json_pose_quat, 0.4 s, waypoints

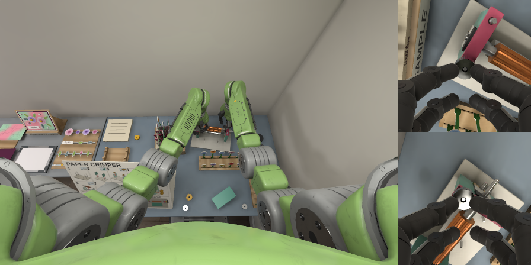R 562 -148 131, 0 0 -100, -88 -47 0, 10, tips 18 -13 147, 18 13 146, -18 13 147, -18 -13 147. L 524 2 129, 0 0 -100, 33 -94 0, 10, tips 18 13 146, 18 -14 147, -18 -13 147, -18 13 146. Base. Head 0 62. Camera 98 -1 895, 47 0 -88, 0 -100 0
{"right": {"position": [0.562, -0.148, 0.131], "rotation": [0.001, -0.856, 0.516, 0.000], "gripper": 0.010, "thumb": [0.018, -0.013, 0.147], "index": [0.018, 0.013, 0.146], "middle": [-0.018, 0.013, 0.147], "ring": [-0.018, -0.013, 0.147]}, "left": {"position": [0.524, 0.002, 0.129], "rotation": [0.000, 0.986, 0.167, -0.001], "gripper": 0.010, "thumb": [0.018, 0.013, 0.146], "index": [0.018, -0.014, 0.147], "middle": [-0.018, -0.013, 0.147], "ring": [-0.018, 0.013, 0.146]}, "base": [0.000, 0.000, 0.000], "head": [0.000, 1.081]}

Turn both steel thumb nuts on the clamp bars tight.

{"right": {"position": [0.553, -0.161, 0.131], "rotation": [0.000, -0.999, 0.054, 0.001], "thumb": [0.019, -0.013, 0.147], "index": [0.018, 0.013, 0.147]}, "left": {"position": [0.534, -0.009, 0.129], "rotation": [0.000, 0.811, 0.586, 0.000], "gripper": 0.011}, "base": [0.000, 0.000, 0.001], "head": [0.003, 1.079]}
